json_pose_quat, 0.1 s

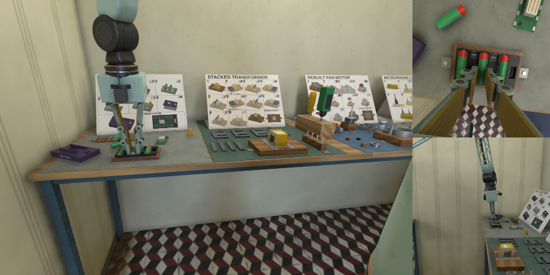R 591 519 41, 11 0 -99, -1 -100 -1, 17. Base. Camera -56 375 294, 93 -16 -33, -16 -99 1
{"arm": {"position": [0.591, 0.519, 0.041], "rotation": [0.002, -0.999, 0.006, -0.053], "gripper": 0.017}, "base": [0.000, 0.000, 0.000]}

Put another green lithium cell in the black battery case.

{"arm": {"position": [0.591, 0.519, 0.039], "rotation": [0.002, -0.999, 0.006, -0.054], "gripper": 0.027}}
